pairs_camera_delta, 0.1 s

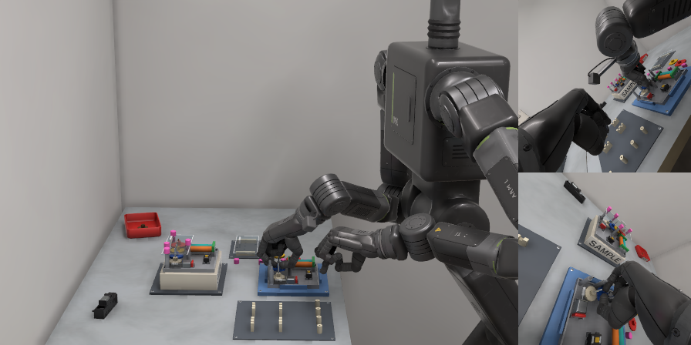R 43 216 1936, -3 92 40, -95 -15 26, 0, tips 18 36 106, 19 55 108, 7 44 65, -10 42 58, -22 41 53. L 134 197 1740, -55 74 38, 70 66 -27, 0, tips 21 -44 80, 17 -48 125, 6 -44 74, -10 -40 66, -22 -39 59. Base. Camera 762, 0 -96 -27

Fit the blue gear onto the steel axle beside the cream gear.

R: position x=+0 y=+5 z=+1 grip=+1 thumb thumb_x=+0 thumb_y=+2 thumb_z=-1 index index_x=+0 index_y=-2 index_z=-1 middle middle_x=+0 middle_y=-1 middle_z=+0 little little_x=+1 little_y=+0 little_z=+0 | L: position x=+0 y=+0 z=+0 rotation rx=-0.1 ry=+0.0 rz=+0.0 thumb thumb_x=+0 thumb_y=+0 thumb_z=-1 index index_x=+0 index_y=+0 index_z=+0 middle middle_x=+0 middle_y=+0 middle_z=+0 ring ring_x=+0 ring_y=+0 ring_z=+0 little little_x=+0 little_y=+0 little_z=+0
